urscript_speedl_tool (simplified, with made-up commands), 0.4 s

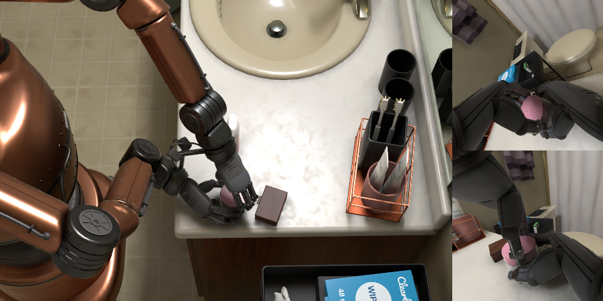R -8 1289 540, 85 47 23, 27 -1 -96, 52, tips 15 8 105, 20 72 105, 5 73 105, -8 36 47. L -10 1256 536, 0 100 0, -60 0 80, 55, tips 13 -6 105, 18 -72 106, 3 -74 105, -11 -70 102. Camera 1312, -2 89 45, 100 2 0

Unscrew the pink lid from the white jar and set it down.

right: speedl(in_tool([0.000, 0.000, 0.000, 0.00, 0.00, 0.00]), a=5)
right: rq_move(139)
right: set_thumb([0.000, 0.000, 0.000])
right: set_index([0.000, 0.000, 0.000])
right: set_middle([0.000, 0.000, 0.000])
right: set_ring([0.000, 0.000, 0.000])
left: speedl(in_tool([-0.010, -0.002, -0.003, 0.00, 0.00, -1.62]), a=5)
left: rq_move(133)
left: set_thumb([0.010, -0.069, -0.028])
left: set_index([-0.001, 0.038, -0.009])
left: set_middle([0.000, 0.021, -0.004])
left: set_ring([0.000, 0.006, -0.002])
